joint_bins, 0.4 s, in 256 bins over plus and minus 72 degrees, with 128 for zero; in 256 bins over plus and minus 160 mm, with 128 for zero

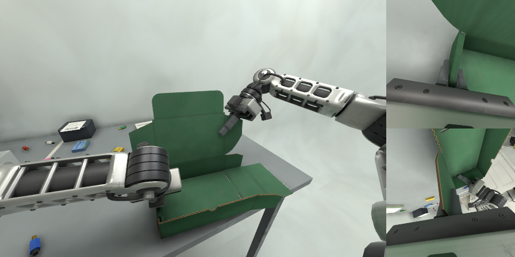R joints 114 73 -102 91 -40 86 -54, 419 -281 164, -1 71 -71, -97 18 19, 3. L joints 89 8 -89 113 -119 94 -86, 390 -54 27, 48 -7 -88, -16 -99 -1, 9. Torso joints 305. Base. Head -25 27. Camera 120 -37 359, 81 -38 -44, -42 -91 0

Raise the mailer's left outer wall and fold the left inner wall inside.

128 128 128 128 128 128 128 0 127 128 127 128 127 127 128 15 128 128 128 128 128 128
